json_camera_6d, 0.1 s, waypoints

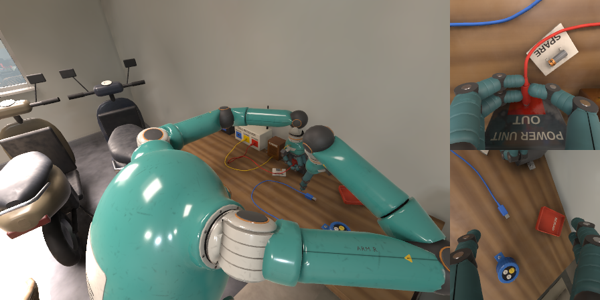R 327 87 683, 42 48 77, 84 -53 -12, 126, tips 0 -75 146, 12 74 147, -12 74 147. L 302 79 911, 9 84 54, -56 -41 72, 4, tips 0 12 128, 12 -9 130, -12 -10 130. Base. Camera 622, -8 -83 -55
{"right": {"position": [0.327, 0.087, 0.683], "rotation": [-0.353, -0.698, 0.623, 0.838, -0.532, -0.121], "gripper": 0.126, "thumb": [0.000, -0.075, 0.146], "index": [0.012, 0.074, 0.147], "middle": [-0.012, 0.074, 0.147]}, "left": {"position": [0.302, 0.079, 0.911], "rotation": [-0.826, 0.366, -0.428, -0.557, -0.410, 0.723], "gripper": 0.004, "thumb": [0.000, 0.012, 0.128], "index": [0.012, -0.009, 0.130], "middle": [-0.012, -0.010, 0.130]}, "base": [0.000, 0.000, 0.000]}

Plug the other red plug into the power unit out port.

{"right": {"position": [0.328, 0.087, 0.683], "rotation": [-0.354, -0.699, 0.622, 0.840, -0.530, -0.117], "gripper": 0.126, "thumb": [0.000, -0.075, 0.146], "index": [0.012, 0.074, 0.147], "middle": [-0.012, 0.074, 0.147]}, "left": {"position": [0.309, 0.074, 0.915], "rotation": [-0.825, 0.363, -0.433, -0.559, -0.414, 0.718], "gripper": 0.000, "thumb": [0.000, -0.001, 0.120], "index": [0.012, 0.002, 0.123], "middle": [-0.012, 0.002, 0.123]}, "base": [0.001, 0.000, -0.001]}
